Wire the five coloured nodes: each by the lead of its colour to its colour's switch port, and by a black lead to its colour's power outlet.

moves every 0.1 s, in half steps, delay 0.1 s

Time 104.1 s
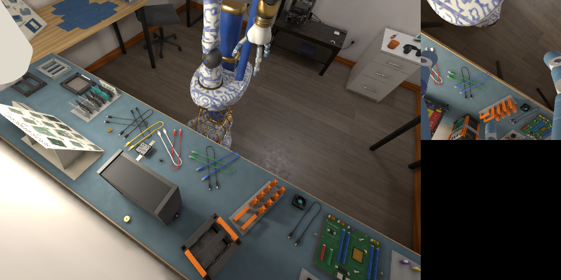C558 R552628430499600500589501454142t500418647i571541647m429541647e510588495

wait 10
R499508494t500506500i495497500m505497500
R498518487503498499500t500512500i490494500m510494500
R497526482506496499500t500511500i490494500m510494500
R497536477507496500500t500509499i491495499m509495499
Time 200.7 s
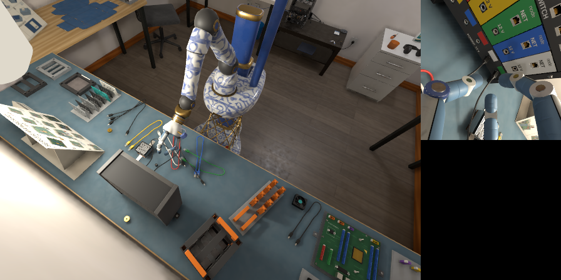C558 R457703359456554428412457522025t500479647i518510647m483510646e504601445

hold
B500503500
B501511500
B502522500
B503533499
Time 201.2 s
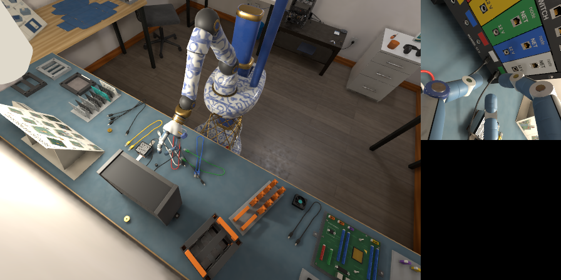C558 R459702358456554428412458522025t500479647i518510647m483510646e508601442

B504543499
B505549499
B506553499
B506552499
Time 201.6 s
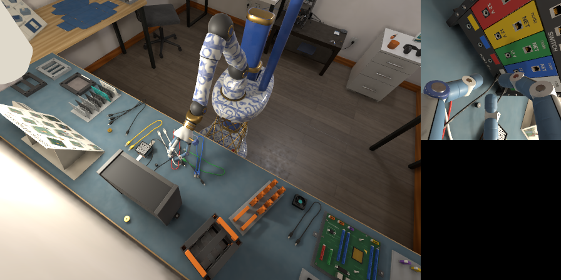C558 R475702348455554428412457523025t500479647i518510647m483510646e524601432

B505549499
B504544499
B503536499
B502525499
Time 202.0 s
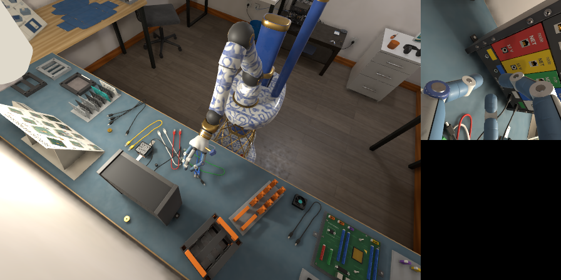C558 R492702337455554428413457523025t500479647i518510647m483510646e540601422

B501513500
hold
hold
R501500503
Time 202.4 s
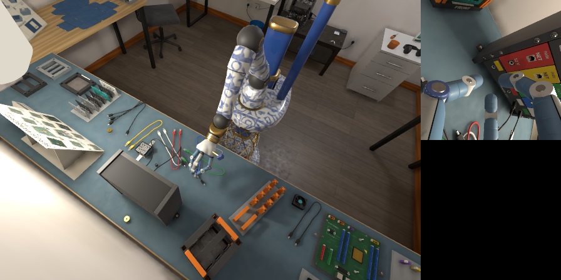C558 R496703335455554428413457523025t500479647i518510647m483510646e543601420

R505502510503500499500
R509508520506498499500
R506516520513488494500
R504524517522476488500
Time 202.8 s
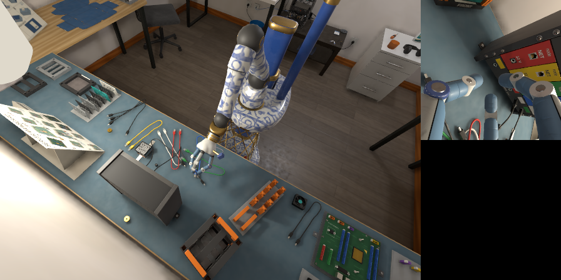C558 R497704338457556429412458520025t500479647i518510647m483510646e543601422

R503526511526464488500
R502528508528452489500
R501526506523446489500
R494520506513446489500
